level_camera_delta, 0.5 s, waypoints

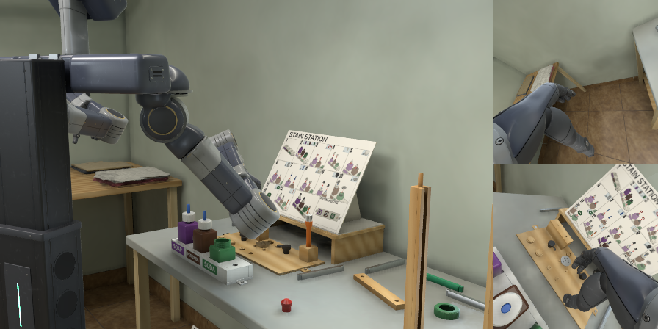R -18 404 1584, 0 100 -1, 54 1 84, 52, tips 14 13 124, 24 81 125, 7 81 126, -10 39 65, -22 39 59. L -577 235 1943, 0 100 0, -45 0 -89, 96, tips 15 12 123, 21 -106 124, 4 -106 125, -13 -107 122, -28 -104 102. Base. Camera 564, 0 17 99, 100 0 0

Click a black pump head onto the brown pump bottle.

R639594531501491500501t500499500m500500500r500501500l500500500 L500500500 B500500500
